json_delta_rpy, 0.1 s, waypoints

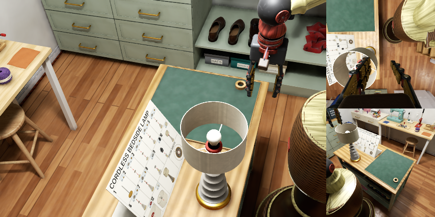R 342 175 551, 0 1 -100, -100 10 0, 57. Base. Camera 385 994 1383, 21 -63 -75, -97 -21 -9

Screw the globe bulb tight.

{"arm": {"position": {"x": -17.9, "y": -9.1, "z": -2.3}, "rotation": {"roll": -0.3, "pitch": 0.6, "yaw": 0.3}}, "base": {"forward": 0.1, "left": 0.1, "turn_left": 0.0}}
